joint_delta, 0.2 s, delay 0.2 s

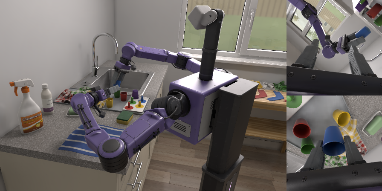R joints 100 8 96 66 70 93 -156, 583 84 1057, 16 35 -92, -16 93 33, 43. L joints 151 107 31 118 2 -71 -34, 425 245 1100, 20 -98 0, 87 18 -45, 66. Torso joints 717. Base. Camera -428 911 1555, 63 -66 -41, -71 -70 4

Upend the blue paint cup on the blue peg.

R413604596632557429623497 B500500500
